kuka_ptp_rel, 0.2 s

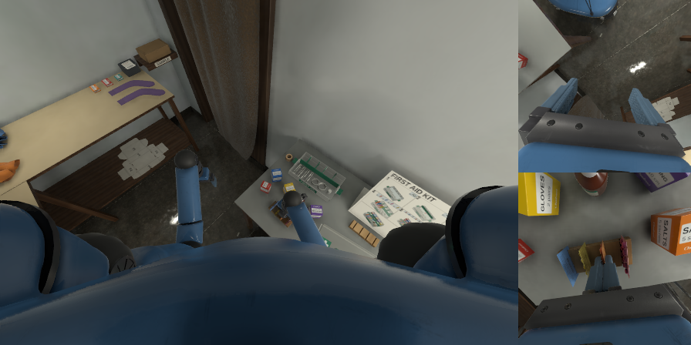R joints -17 -16 102 0 -86 -114, 316 -142 54, 0 0 -100, -75 -66 0, 5. L joints 5 0 112 0 -110 -5, 435 247 196, 4 1 -100, 0 100 1, 94. Torso joints 831. Base. Camera 95 -2 938, 47 -1 -88, -3 -100 0

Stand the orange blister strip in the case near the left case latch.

R: PTP_REL {A1 0.01, A2 -0.56, A3 5.21, A4 0.00, A5 -4.64, A6 -0.01}
R: GRIP(6.3)
